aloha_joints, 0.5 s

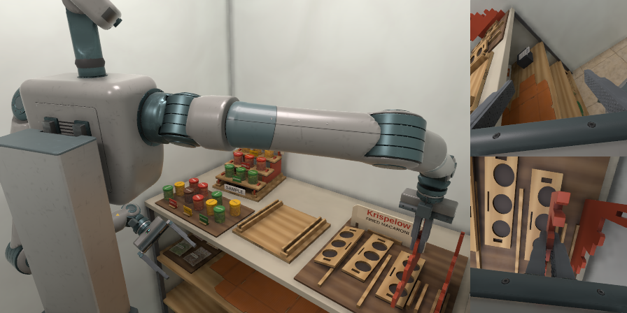R joints 59 93 -87 74 -80 63 -2, 349 -814 1022, 0 0 -100, -34 -94 0, 9. L joints -24 2 -16 111 -121 84 -123, 209 -79 869, -15 -89 -44, -78 38 -50, 128. Torso joints 918. Base. Camera -538 -611 1629, 85 35 -38, 37 -93 -2
[-0.417, 0.032, -0.279, 1.942, -2.106, 1.461, -2.154, 1.00, 1.026, 1.627, -1.526, 1.291, -1.389, 1.098, -0.030, 0.07, 0.918, 0.000, 0.000, 0.000]

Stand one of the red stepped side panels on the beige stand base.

[-0.417, 0.032, -0.279, 1.943, -2.107, 1.461, -2.154, 1.00, 1.030, 1.587, -1.434, 1.627, -1.580, 1.169, 0.399, 0.00, 0.918, 0.000, 0.000, 0.000]
